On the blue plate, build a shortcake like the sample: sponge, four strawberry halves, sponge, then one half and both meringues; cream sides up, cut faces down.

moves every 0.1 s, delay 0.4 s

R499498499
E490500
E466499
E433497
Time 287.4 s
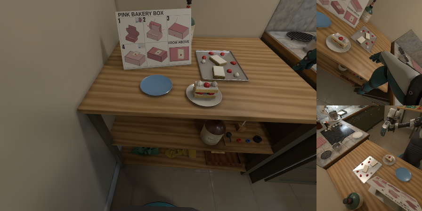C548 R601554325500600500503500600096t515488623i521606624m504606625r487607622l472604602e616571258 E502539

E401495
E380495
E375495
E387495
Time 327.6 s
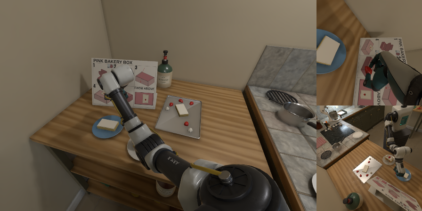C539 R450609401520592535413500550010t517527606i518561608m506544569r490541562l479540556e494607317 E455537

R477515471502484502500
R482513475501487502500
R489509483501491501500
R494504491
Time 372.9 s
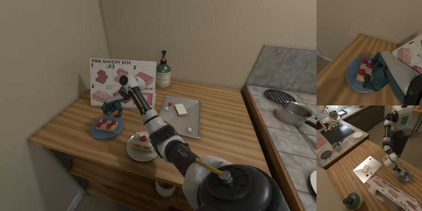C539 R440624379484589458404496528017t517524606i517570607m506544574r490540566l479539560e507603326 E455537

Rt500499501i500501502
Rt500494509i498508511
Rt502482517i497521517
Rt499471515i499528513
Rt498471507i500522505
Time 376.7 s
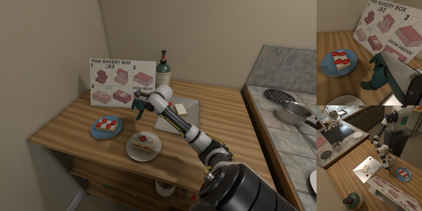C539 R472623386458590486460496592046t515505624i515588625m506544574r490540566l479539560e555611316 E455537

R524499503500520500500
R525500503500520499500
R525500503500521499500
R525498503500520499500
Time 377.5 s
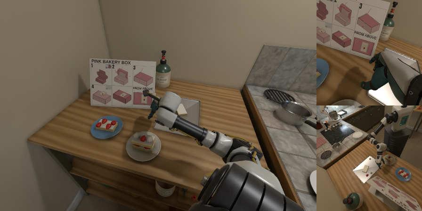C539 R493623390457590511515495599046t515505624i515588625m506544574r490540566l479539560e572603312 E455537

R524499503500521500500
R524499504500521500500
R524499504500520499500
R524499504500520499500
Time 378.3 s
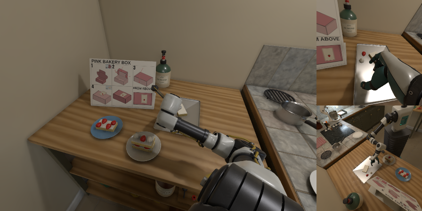C539 R513624394470590532566495575046t515505624i515588625m506544574r490540566l479539560e573603311 E455537

R523499504500520500500
R523498504500519500500
R522498503500518499500
R518499502500515499500
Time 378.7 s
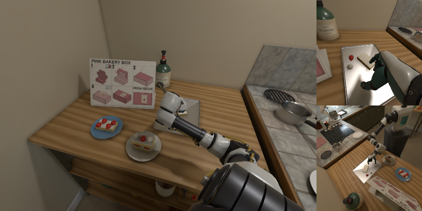C539 R524624396481590539584495554046t515505624i515588625m506544574r490540566l479539560e569606312 E455537

R513499502500512499500
R507498501500507499500
R503498500500503500500
hold
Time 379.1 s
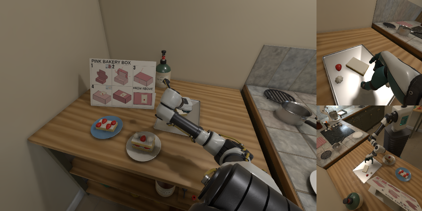C539 R534624398492590542595495530046t515505624i515588625m506544574r490540566l479539560e565607314 E455537

hold
hold
R499505509
R499511520501501500500
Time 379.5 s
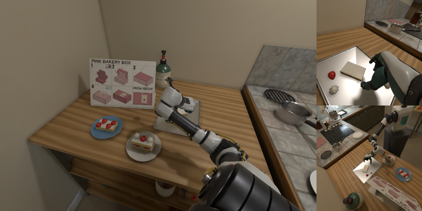C539 R538624399497590543598494519046t515505624i515588625m506544574r490540566l479539560e563608315 E455537

R499516529
R499517532
R500518526501501499500
R500518518
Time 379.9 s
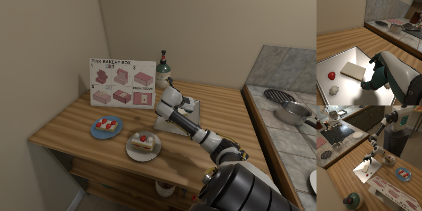C539 R538625400497590543598494519046t515505624i515588625m506544574r490540566l479539560e562608315 E455537

R500516509
R500514503
R500511499
R500508499
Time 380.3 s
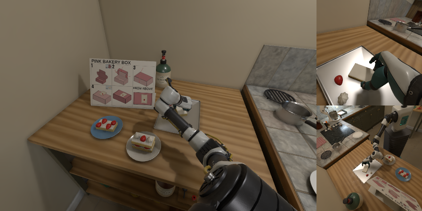C539 R538632412498590543598494517046t515505624i515588625m506544574r490540566l479539560e550612317 E455537

R500504499
hold
hold
hold
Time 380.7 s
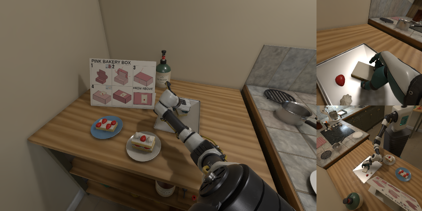C539 R538639415498590544598494517046t515505624i515588625m506544574r490540566l479539560e546614317 E455537

Rt499506500i500493500
Rt499512500i500487500
Rt500502500i500498500
Rt500502500i500499500m500500499r500500499l500500499
Rt500502500i500499500m500500498r500500498l500500498
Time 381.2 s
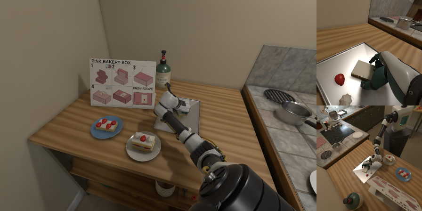C539 R538640415498590544598494517046t515505624i515588625m506544574r490540566l479539560e546614317 E455537

R500498499
Rm500500498
Ri500498500
Rt499502500
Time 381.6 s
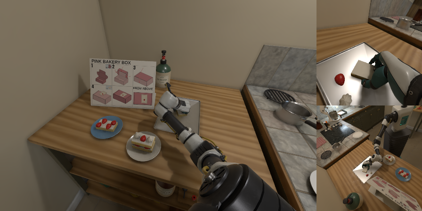C539 R538640415498590544598494517037t516511624i515582625m506544574r490540566l479539560e546614317 E455537

R500497499i500498500
Rt499503500l501501499
Rt500503500i500498500
hold
Ri500498500
Rt500502500i500498500
hold
Rt500503500i500498500
hold
Ri500498500
Rt500503500i500497500
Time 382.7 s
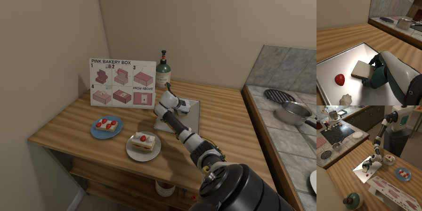C539 R538640415498590544598493517030t515516625i515577625m506544571r490540564l479540557e546614317 E455537

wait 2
R500492498t500503500i500497500
R500486498
R499479498
R496474497499499500500m500500501l500499501
R487470493498495501500
R477469489497491501500
R465473483497487501500m500500501r500500501
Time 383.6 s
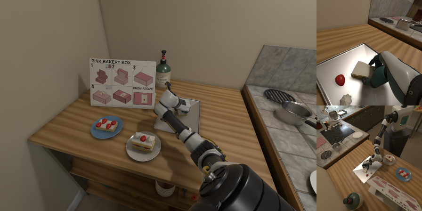C539 R538638415498590544598493517026t515518625i515575626m506544571r490540564l479540557e547613317 E455537

R456478479496484501500
R451484477496482501500
R450486477497481501500
R451488477498481501500
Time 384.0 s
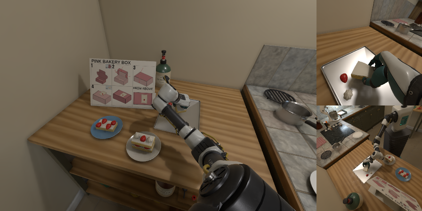C539 R533628412495591541597495523026t515518625i515575626m506543572r490540564l479539558e547611319 E455537

R450488477498480501500
R449490477499480501500m500500501
R449490476500480501500
R450490476500481501500
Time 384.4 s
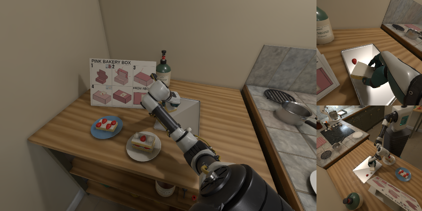C539 R514621404485593534589498546026t515518625i515575626m506543572r490540565l479539558e539616317 E455537

R450490476501481501500
R449491476501481502500
R450492476502481502500
R450491476503480502500
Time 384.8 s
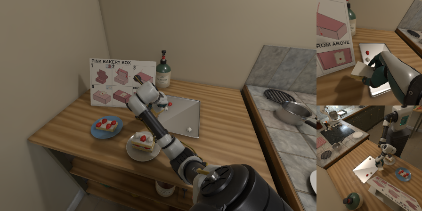C539 R494617395476593527573499568026t515518625i515575626m506543573r490540565l479539558e525621312 E455537

R450492476503480502500
R452492477503482502500
R455492479503483502500
R463494482503486501500
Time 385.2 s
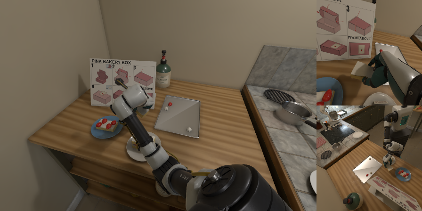C539 R473614386468592521553499585026t515518625i515575626m506543573r490540565l479539558e509623304 E455537

R471495486503489501500
R483496491502493501500
R493497495
R499498498
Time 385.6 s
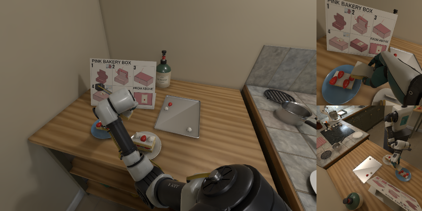C539 R454612377461591516529496595025t515518625i515575626m506543573r490540565l479539558e496623295 E455537

hold
hold
hold
R490507503501499500500
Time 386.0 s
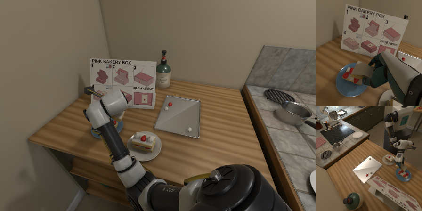C539 R446611373459590514519494598025t515518625i515574626m506543573r490540565l479539558e491623290 E455537

R481515507
R472522510
R470523510
R475523507
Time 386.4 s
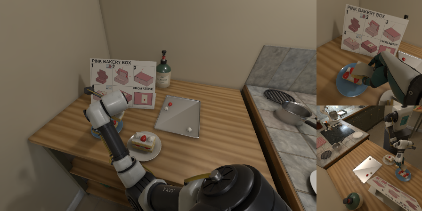C539 R446611373458590514519494598025t515518625i515574626m506543573r490540565l479539558e491623290 E455537

R483522504500501500500
R491518501
R496515500
R499511499
